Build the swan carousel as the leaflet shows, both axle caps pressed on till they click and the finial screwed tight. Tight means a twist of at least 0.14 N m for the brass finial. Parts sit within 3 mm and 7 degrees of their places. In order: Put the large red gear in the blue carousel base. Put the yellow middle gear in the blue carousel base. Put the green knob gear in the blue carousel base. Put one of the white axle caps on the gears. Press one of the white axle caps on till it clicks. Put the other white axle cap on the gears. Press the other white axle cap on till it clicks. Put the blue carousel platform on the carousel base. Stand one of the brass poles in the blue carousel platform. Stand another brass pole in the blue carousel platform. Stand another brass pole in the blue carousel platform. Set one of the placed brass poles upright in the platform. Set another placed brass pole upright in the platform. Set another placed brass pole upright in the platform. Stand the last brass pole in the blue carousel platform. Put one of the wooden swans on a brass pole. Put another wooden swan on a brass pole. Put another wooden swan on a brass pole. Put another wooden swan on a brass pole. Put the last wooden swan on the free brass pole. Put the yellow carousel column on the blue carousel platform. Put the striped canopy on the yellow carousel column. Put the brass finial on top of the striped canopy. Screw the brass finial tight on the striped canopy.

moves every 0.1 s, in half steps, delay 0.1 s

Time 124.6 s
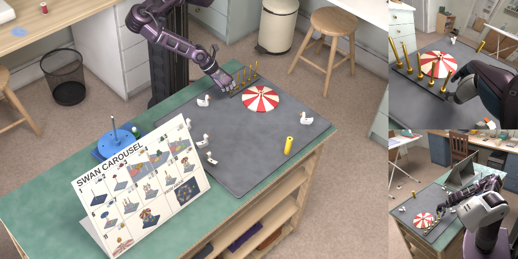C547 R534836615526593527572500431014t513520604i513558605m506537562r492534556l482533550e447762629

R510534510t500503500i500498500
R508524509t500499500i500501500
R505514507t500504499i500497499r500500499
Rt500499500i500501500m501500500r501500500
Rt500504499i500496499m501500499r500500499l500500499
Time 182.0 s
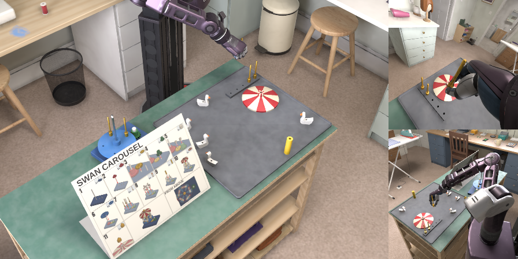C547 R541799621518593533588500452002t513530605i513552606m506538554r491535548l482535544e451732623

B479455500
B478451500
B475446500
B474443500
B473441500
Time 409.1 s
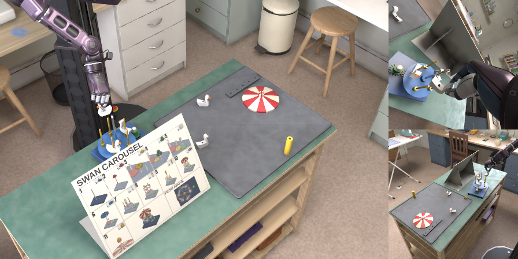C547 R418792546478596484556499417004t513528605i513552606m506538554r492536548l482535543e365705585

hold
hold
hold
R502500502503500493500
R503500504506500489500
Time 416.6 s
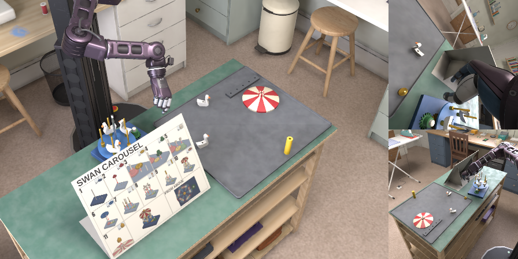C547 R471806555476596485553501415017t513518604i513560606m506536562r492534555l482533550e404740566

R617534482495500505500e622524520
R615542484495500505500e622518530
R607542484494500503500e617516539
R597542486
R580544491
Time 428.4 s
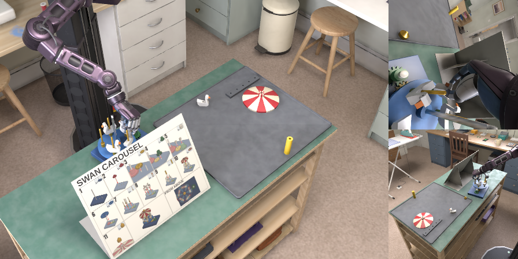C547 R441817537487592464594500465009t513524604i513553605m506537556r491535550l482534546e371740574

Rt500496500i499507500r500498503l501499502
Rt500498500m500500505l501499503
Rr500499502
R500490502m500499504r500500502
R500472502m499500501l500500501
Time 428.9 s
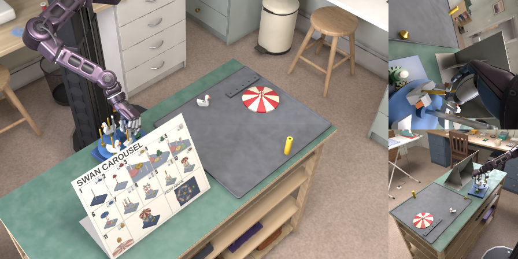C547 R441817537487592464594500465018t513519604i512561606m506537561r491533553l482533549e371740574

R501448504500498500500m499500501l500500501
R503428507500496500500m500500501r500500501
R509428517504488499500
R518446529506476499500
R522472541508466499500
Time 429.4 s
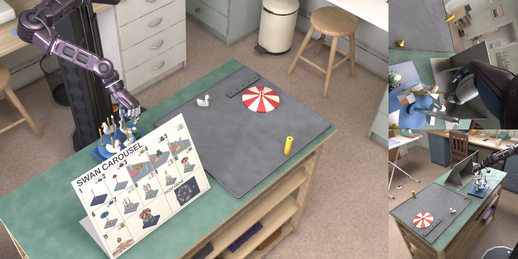C547 R442803539489593465595500470017t513519604i512561606m505537562r491533555l482533550e367733576

R517494548510462498500r500501501e512454498
R507510548512462498500e518444497
R498514543510468500500e528442495
R490512534508472500500e538432495
R486510533508472500500
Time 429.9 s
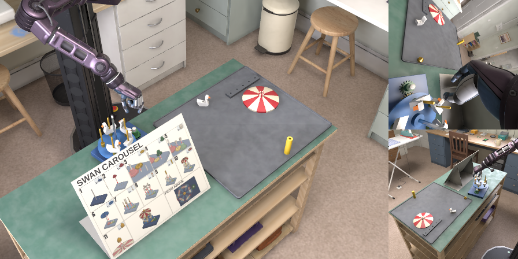C547 R445803549500596470600500500017t513519604i512561606m506536562r491534556l482533550e370722576

R484510532508470500500
R480512536508468500500e582432493
R477510539511464502500e568454495
R471506540511462504500e551470499
R467504539511462506500e540480498
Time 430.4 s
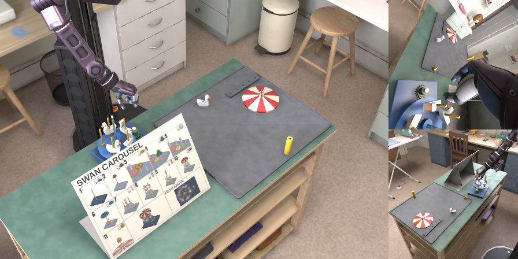C547 R440805558507597478596500528017t513519604i512561606m506536562r491534556l482533550e385705575

R464500535511462506500
R462494536511462506500
R460488538511462506500
R460478538509466506500
R460466538507468507500
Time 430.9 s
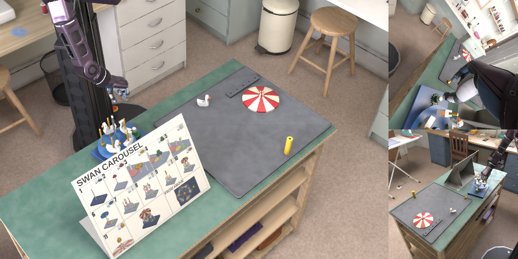C547 R431804567507599490582500557017t513519604i512561606m506536562r491534556l482533550e394699576

R471466528505476505500
R485480517
hold
hold
hold
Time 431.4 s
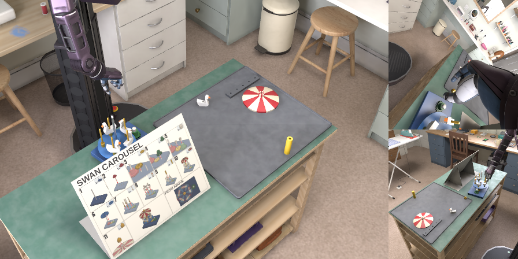C547 R425799572506600493574500568017t513519604i512561606m506536562r491534556l482533550e396694579

B500499503
B501498510
B502495522
B504492533
R504500499 B505490544
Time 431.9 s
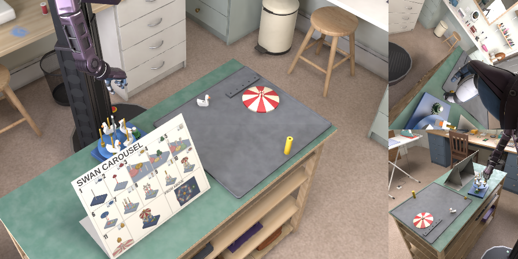C547 R431799572506600494571500571017t513519604i512561606m506536562r491534556l482533550e400694578

B506488554
B506486563
B507485569
B508484572
B509483575
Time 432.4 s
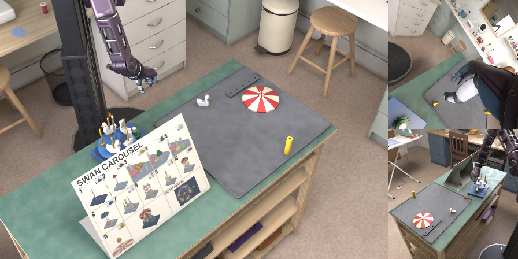C547 R458799575507600495553500585017t513519604i512561606m506536562r491534556l482533550e425694574

B509482578
B509482579
B508483576
B507485571
B507486564
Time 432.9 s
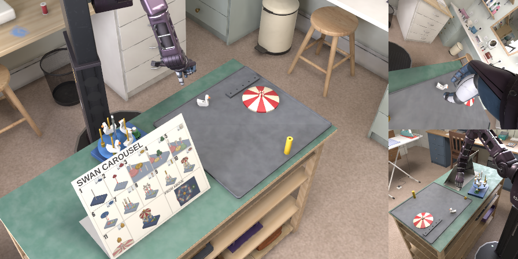C547 R492799588508600498526500596017t513519604i512561606m506536562r491534556l482533550e460694578

B506487557
B505489549
B504491540
B503493528
B502496516
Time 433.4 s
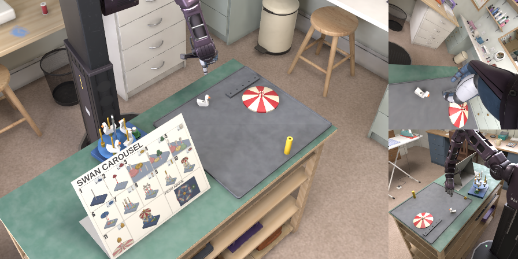C547 R511799601509600499508500600017t513519604i512561606m506536562r491534556l482533550e483693586

hold
hold
hold
hold
hold
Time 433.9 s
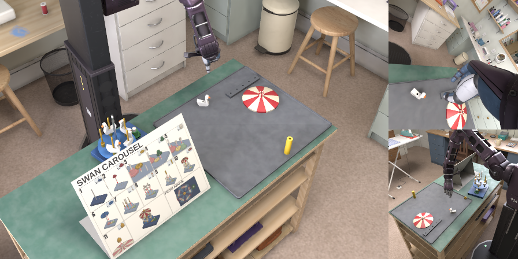C547 R512799603509600499506500600017t513519604i512561606m506536562r491534556l482533550e486693588

hold
hold
R498516502
R496536501
R496564499
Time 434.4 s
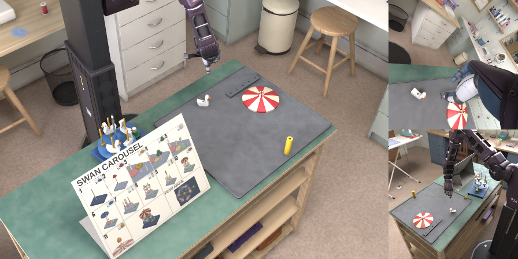C547 R512801603509600499506500600017t513519604i512561606m506536562r491534556l482533550e487694587

R495584497
R494592499
R494586501
R496570503
R498550502
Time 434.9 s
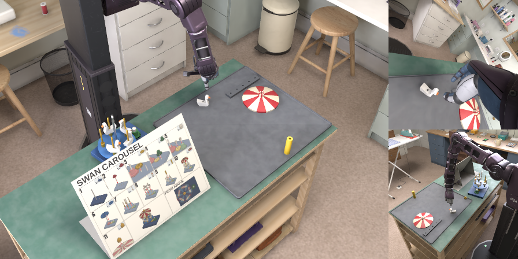C547 R511821602508600500506500600017t513519604i512561606m506536562r491534556l482533550e490712580

R498526500
hold
R498500502
hold
hold
R500520502500504500500t500503499i500496499
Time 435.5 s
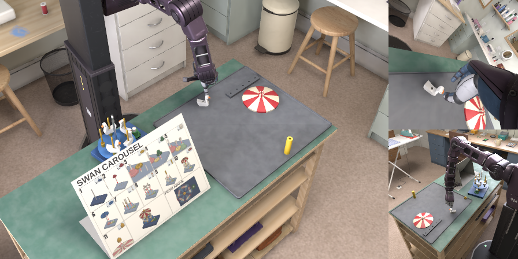C547 R511826602509600499506500600017t513519604i512561606m506536562r491534556l482533550e491718579

R500540502500506500500t500506499i501493499m500500498r500500498l501500498
R500546502t500502500i500497500m499500500r500500499l501500500
R500536502t500504499i500496499m500500498r500500498l500500499
R500524502t500500501i500499500m500500501r500500501l500500501
R499516504t500499501i500502501
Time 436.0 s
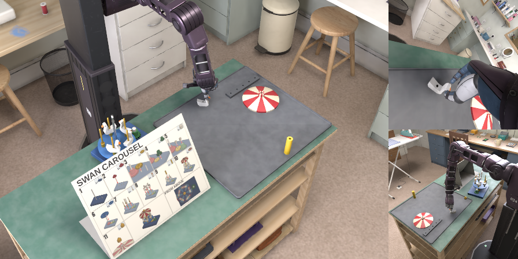C547 R511834602508600500509500600010t513523604i513555605m505536561r491534554l482533549e492726578

Ri500503501
hold
Rt500499500
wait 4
R498500500
hold
hold
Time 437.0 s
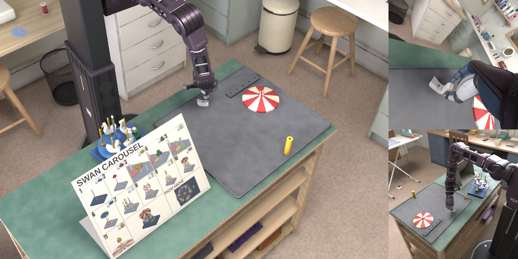C547 R511836602509600499509500600014t513521605i513558605m505536562r491534555l482533550e492728578

hold
Rt500506500i500495500
hold
Ri500494500
Rt500505500i500494500
Rt500505500i501494500
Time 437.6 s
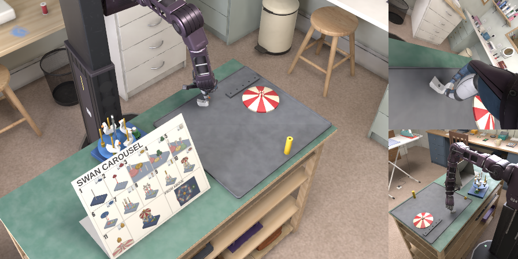C547 R511836602509600499509500600006t513526605i513553606m505536562r491534555l482533550e492728578

Rt500504499i500496499
Rt501506497i501494497m500500498r500500498l500500498
Rm500500497
R500496502t501510498i502491498r500500497l501500498
R498490502m500500497l501501498
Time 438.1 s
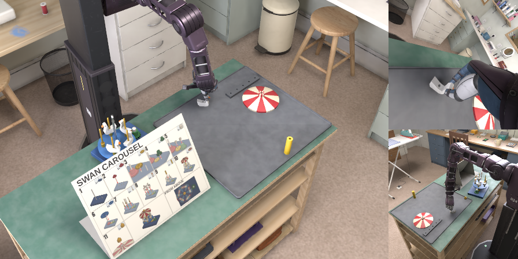C547 R511836602509600499509500600005t513527604i513551605m505537560r492534554l482533548e492728578

R498478502
R498466502t500509498m500500497r500500498l500500498
R500466502
hold
hold
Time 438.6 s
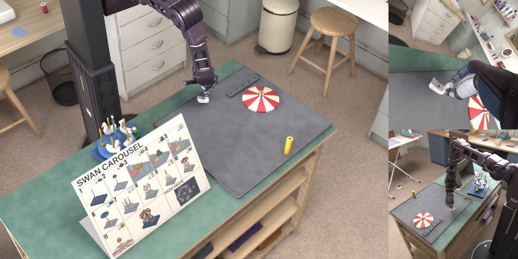C547 R511830602509600499509500600004t512528605i514552606m505537556r492534551l482533546e492722578

Rt501508498r500501499l500501499
hold
R500496500
R503476493500502500500
R505454485502506500500
R511430471502512500500t502509497
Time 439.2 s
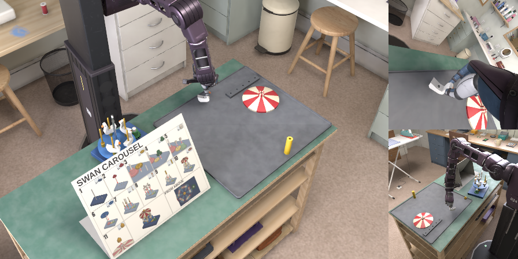C547 R511827601509600499510500600004t512528605i514552606m505537556r492535550l482534545e491721578

R517412460502520502500
R520404454502526502500
R521404449502530502500
R522406447502532502500
R522406447502532502500
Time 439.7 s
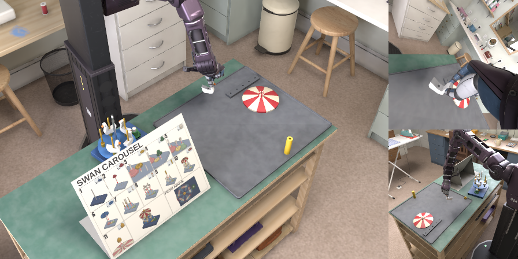C547 R516805590508600500529498596004t513528605i514552606m505537556r492535550l482534545e487703582

R522406445502532502500
R522406445502532502500
R524408445502530500500
R524410443502528500500
R522424445502520500500
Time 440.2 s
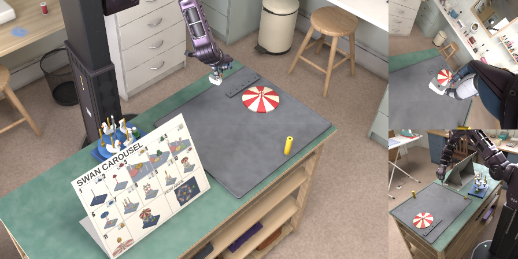C547 R522782575507600500554496584004t513528605i514552606m505537556r492535550l482534545e482690588

R519440452502512500500
R513466471
hold
hold
hold
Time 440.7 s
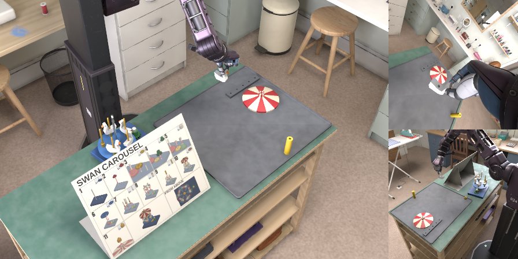C547 R525772567507600501560495580004t513528605i514552606m505537556r492535550l482534545e482688590

hold
hold
Rt502508498i500490497 B499501494
B498503483
B497506471
B496508459
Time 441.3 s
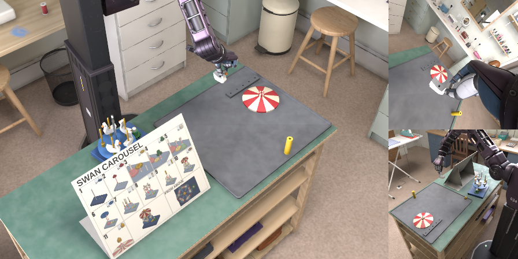C547 R523772565507600500562495579004t514527605i513551606m506537556r492535550l482534545e479688588

B495510449
R498498500 B494511440
B494512433
B493514428
B493515423
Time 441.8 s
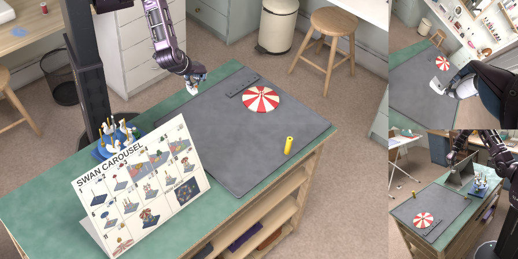C547 R495772548507600499576495565004t514527605i513551606m506537556r492535550l482534545e458688579

Rt499508498 B493515423
B493515423
B492514426
B493513430
B494512437
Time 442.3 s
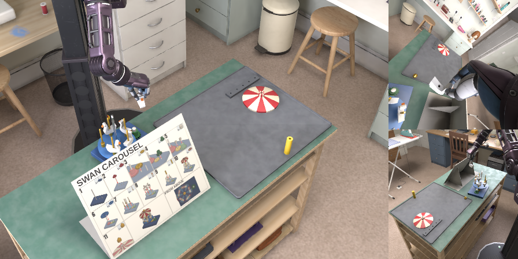C547 R451772533507600497591495541004t513527605i513551606m506537556r492535550l482534545e424688574

B495511445
B495509455
B496506465
B498504477
B499502490
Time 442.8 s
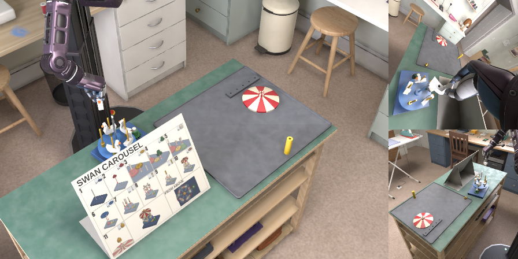C547 R420772531506600496597495522004t513527605i513551606m506537556r492535550l482534545e401688576

hold
hold
hold
R501498504
hold
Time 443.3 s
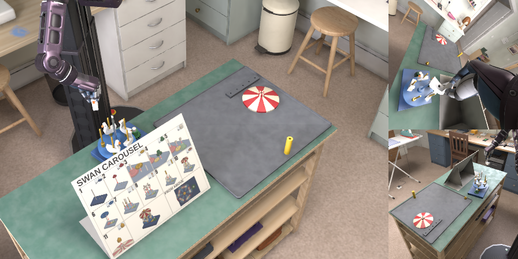C547 R417772531506600496598495521004t513527605i513551606m506537556r492535550l482534545e399688577

hold
hold
R502512502
R500526502
R500550502
R500568500500502500500
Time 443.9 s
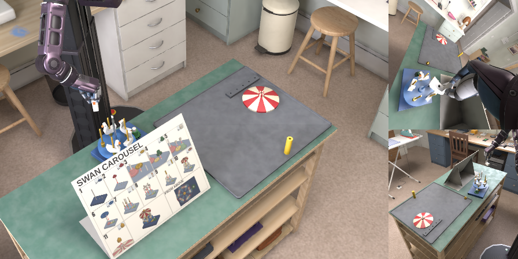C547 R417774531506600496598495521004t513527605i513551606m506537556r492535550l482534545e399689576

R502572500
R502562502
R503546504
R501532504
R501516504
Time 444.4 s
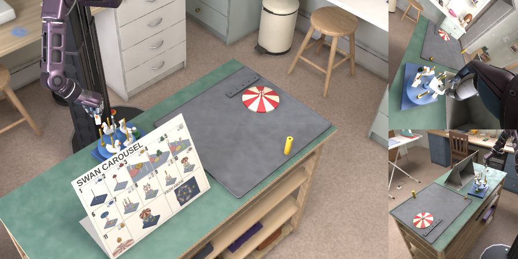C547 R417790531506600496598495520004t513527605i513551606m506537556r492535550l482534545e397698570

hold
R502500502
hold
hold
R502500502498494500500
R502502502498488500500
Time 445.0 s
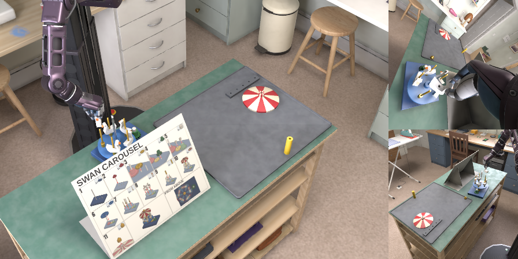C547 R417792531506600496598495520004t513527605i513551606m506537556r492535550l482534545e397700569

R500504502498486498500
R500504502498486498500
hold
hold
hold
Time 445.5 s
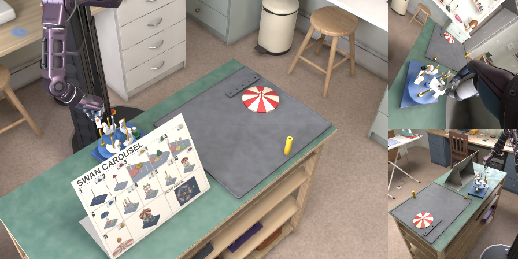C547 R417793531507600495595495529004t513527605i513551606m506537556r492535550l482534545e397702568

R503508504
R503518504
R501524504
R500522502
R500516502
R503510504
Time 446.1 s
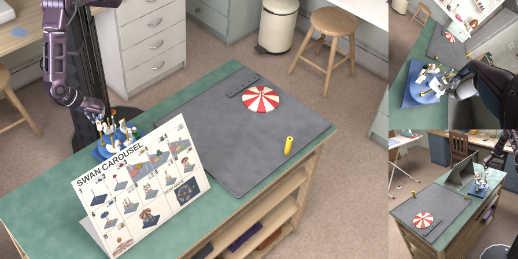C547 R417797531507600495595495529004t513527605i513551606m506537556r492535550l482534545e397705567

R503506504
R503506504
R500504502
R500504502
hold
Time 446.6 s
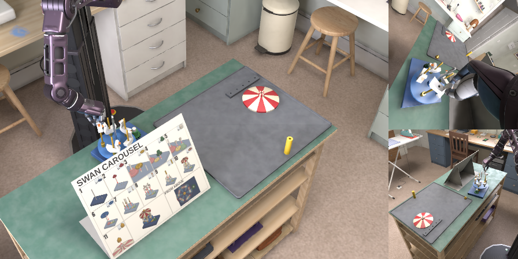C547 R417799531507600495595495529004t513527605i513551606m506537556r492535550l482534545e396706566

hold
hold
R502502502
R502506502
R500508502
R500508502
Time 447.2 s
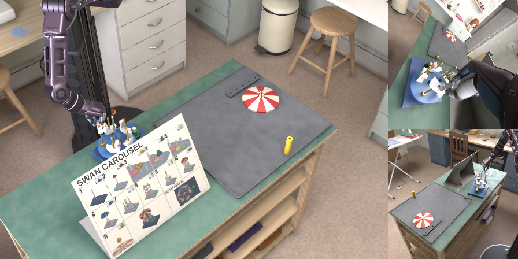C547 R417800531507600495595495529004t513527605i513551606m506537556r492535550l482534545e396707566

Rt499508498i502490497
hold
hold
R503514504
R501532504
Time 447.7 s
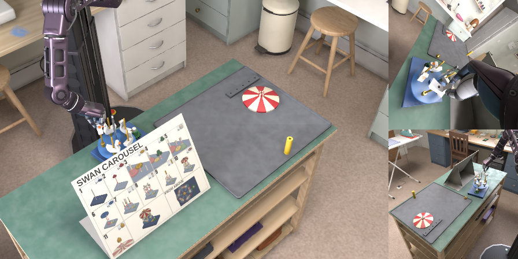C547 R417801531507600495595495529004t511527605i514551606m506537556r492535550l482534545e396708566

R500548502
R500552502t502509498i501491497
R502550502
R503544504
R502532502
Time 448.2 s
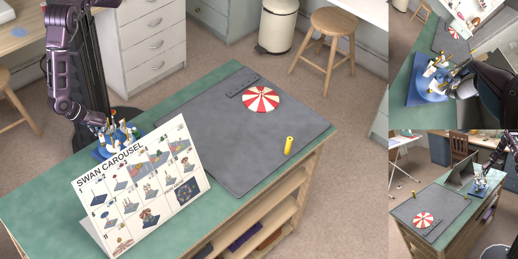C547 R417813531507600495595495529005t512526605i513550606m506537556r492535550l482534545e396717563

R501522504
R500510502
hold
hold
R500500502500506500500
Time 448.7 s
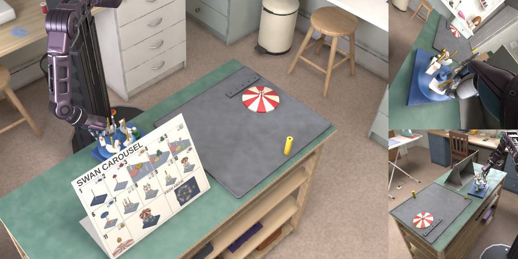C547 R417817531507600495595495529004t512526605i513550606m506537556r492535550l482534545e396721562

R500500502500514500500
hold
hold
hold
R500498502t502507498i501494498
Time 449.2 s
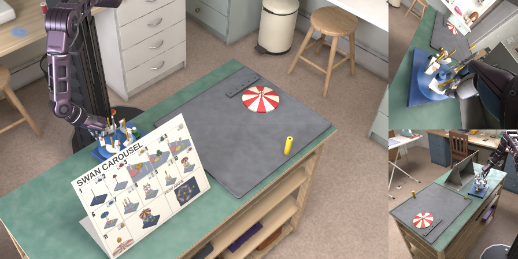C547 R417817531507600494597495523004t512526605i513550606m506537556r492535550l482534545e396720562

R500496502t501502500i500498500
Rt500499500i500501500
Rt500497500i500503500
Rt500495499i500505499
Rt500491499i499510499m500500502r500500502l500499502
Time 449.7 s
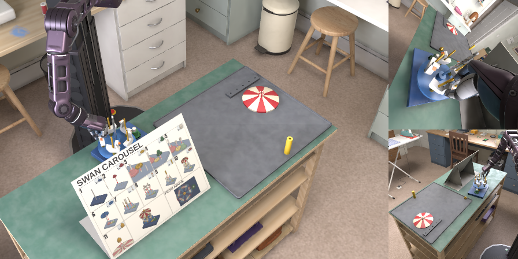C547 R417817531507600494597495524008t512524605i513553606m506537556r492535550l482534545e396720562

Rt500494499i499507499r500499504l501498502
Rl501498503
Rm500500504
R503488504t500501500m500500504r500500502
R503468504l500500501
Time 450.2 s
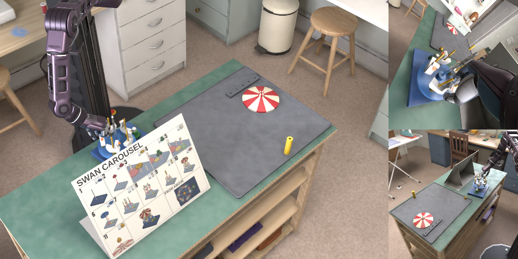C547 R417817531507600494597495524018t512518604i512561605m506536560r492534554l483532548e396720562

R500450502
R501442504500500502500
R500440502l500501501
R502440502
R502438502500500502500
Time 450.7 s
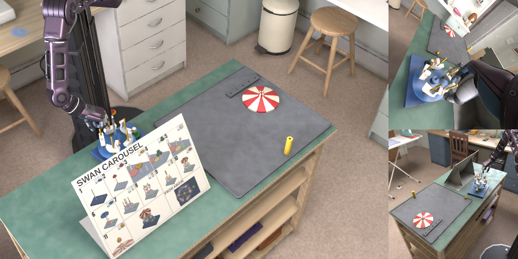C547 R417804531506600494597496523017t512519604i512561605m506536562r492534555l482532549e396710565

R502434502
R521438512
R552448529
R582462544500506502500
R597476549500518502500
